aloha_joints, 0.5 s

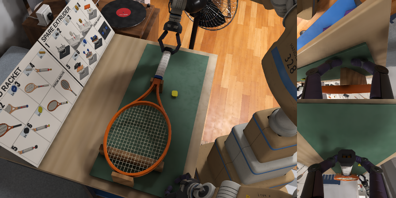R joints 49 73 -60 64 -64 28 -69, 379 -507 74, 30 49 -82, -85 52 0, 34, tips 0 -25 145, 0 25 145. L joints 76 21 -116 59 -22 13 -12, 538 128 9, 29 -50 -82, 86 50 0, 19, tips 0 18 130, 0 -17 131. Torso joints 551. Base. Camera 696 386 975, -14 -56 -82, -97 23 0
[1.329, 0.361, -2.027, 1.032, -0.379, 0.219, -0.215, 0.15, 0.000, 0.018, 0.130, 0.000, -0.017, 0.131, 0.855, 1.282, -1.054, 1.110, -1.112, 0.489, -1.212, 0.27, 0.000, -0.025, 0.145, 0.000, 0.025, 0.145, 0.551, 0.000, 0.000, 0.000]

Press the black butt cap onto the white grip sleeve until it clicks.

[1.320, 0.352, -2.029, 1.019, -0.376, 0.222, -0.216, 0.25, 0.000, 0.026, 0.135, 0.000, -0.023, 0.134, 0.884, 1.321, -1.050, 1.125, -1.154, 0.512, -1.229, 0.39, 0.000, -0.032, 0.146, 0.000, 0.032, 0.146, 0.550, 0.000, 0.000, 0.001]
